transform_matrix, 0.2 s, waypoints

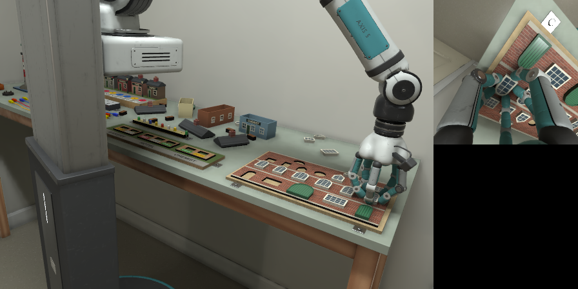R 429 -515 880, 0 0 -100, 4 100 0, 33, tips 0 -23 147, 27 -9 147, 13 18 147, -16 23 146, -28 -9 147. Base. Camera -316 -819 1244, 61 71 -35, 77 -63 6
matrix: -0.999 0.036 -0.002 0.429 0.036 0.999 0.000 -0.515 0.002 -0.001 -1.000 0.880; gripper: 0.033; thumb: 0.000 -0.023 0.147; index: 0.027 -0.009 0.147; middle: 0.013 0.018 0.147; ring: -0.016 0.023 0.146; little: -0.028 -0.009 0.147
base: 0.000 0.000 0.000

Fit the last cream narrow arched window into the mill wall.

matrix: -0.999 0.040 -0.004 0.430 0.040 0.999 0.004 -0.515 0.004 0.004 -1.000 0.878; gripper: 0.035; thumb: 0.000 -0.024 0.147; middle: 0.014 0.018 0.147; ring: -0.017 0.024 0.146
base: 0.000 -0.001 0.000
